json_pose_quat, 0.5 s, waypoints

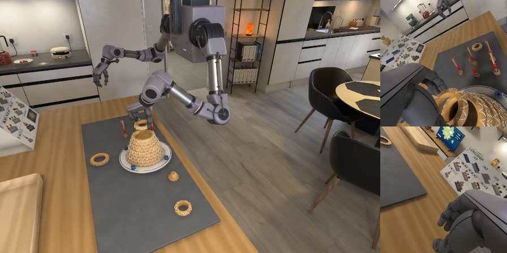R 470 -400 1035, 0 0 -100, 90 43 0, 22, tips 15 28 125, 22 65 125, 5 65 125, -11 41 66, -27 38 59. L 384 239 1060, 0 0 -100, -49 87 0, 64, tips 15 -7 124, 24 -86 125, 5 -86 125, -12 -43 56, -28 -40 51. Base. Camera 581 1120 1583, -38 -76 -53, -90 44 1
{"right": {"position": [0.470, -0.400, 1.035], "rotation": [0.001, -0.535, -0.845, 0.000], "gripper": 0.022, "thumb": [0.015, 0.028, 0.125], "index": [0.022, 0.065, 0.125], "middle": [0.005, 0.065, 0.125], "ring": [-0.011, 0.041, 0.066], "little": [-0.027, 0.038, 0.059]}, "left": {"position": [0.384, 0.239, 1.060], "rotation": [0.000, -0.254, 0.967, 0.002], "gripper": 0.064, "thumb": [0.015, -0.007, 0.124], "index": [0.024, -0.086, 0.125], "middle": [0.005, -0.086, 0.125], "ring": [-0.012, -0.043, 0.056], "little": [-0.028, -0.040, 0.051]}, "base": [0.000, 0.000, 0.000]}

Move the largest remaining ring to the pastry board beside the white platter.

{"right": {"rotation": [0.000, -0.535, -0.845, 0.001], "ring": [-0.012, 0.041, 0.065]}, "left": {"position": [0.489, 0.298, 1.024], "rotation": [0.001, -0.400, 0.917, -0.003], "gripper": 0.050, "thumb": [0.017, -0.019, 0.124], "index": [0.024, -0.081, 0.125], "middle": [0.005, -0.080, 0.125], "ring": [-0.012, -0.042, 0.056], "little": [-0.027, -0.040, 0.051]}}
